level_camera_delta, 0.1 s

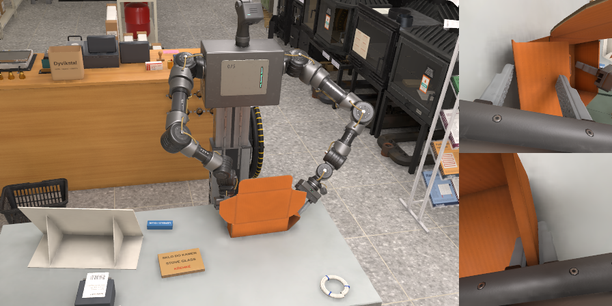R 45 1320 1567, 7 93 -35, -97 -1 -23, 9. L 336 1258 1613, -63 64 -45, -75 -65 14, 60. Base. Camera 2162, 2 52 85, 100 -4 0

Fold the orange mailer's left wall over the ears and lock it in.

R500513497492500498495 L471501502501500500499 B500500500
